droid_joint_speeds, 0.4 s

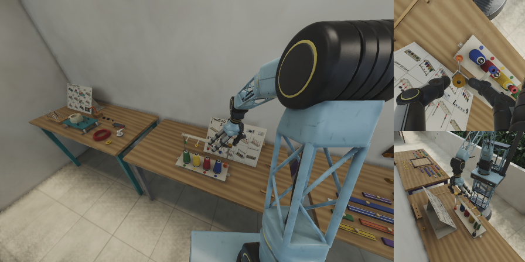R joints -5 16 -4 113 2 50 -109, 624 16 234, 0 0 -100, -32 95 0, 35, tips 0 -30 176, 30 125 157, 0 28 178, -30 125 157. Torso joints 487. Base. Camera 26 207 827, 77 3 -64, 3 -100 0

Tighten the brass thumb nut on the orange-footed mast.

[0.27, 0.01, 0.31, 0.00, -0.11, 0.00, -1.56, 0.77, 0.000, 0.000, 0.000, 0.000, 0.000, 0.000, 0.000, 0.000, 0.000, 0.000, 0.000, 0.000, 0.000, 0.000, 0.000, 0.000]
